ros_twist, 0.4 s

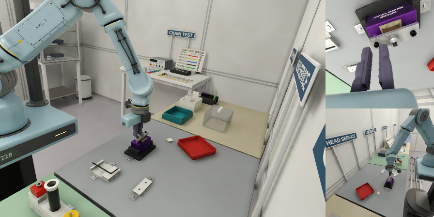R 431 304 104, 0 0 -100, 13 99 0, 12. Camera 824 -240 498, -44 81 -39, 85 51 10

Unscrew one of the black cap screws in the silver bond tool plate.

twist: {linear: {x: 0.008, y: -0.007, z: 0.001}, angular: {x: 0.00, y: 0.00, z: -2.17}}
gripper: {position: 0.012}
